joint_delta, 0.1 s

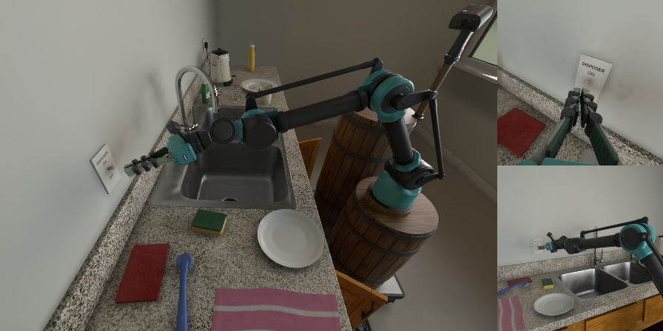R joints 77 40 103 36 18 143, 482 -1019 1129, 39 -89 -25, -92 -40 0, 3. Camera 920 -727 1519, -77 2 -64, -1 100 4

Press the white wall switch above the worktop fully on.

R492444540484493517536
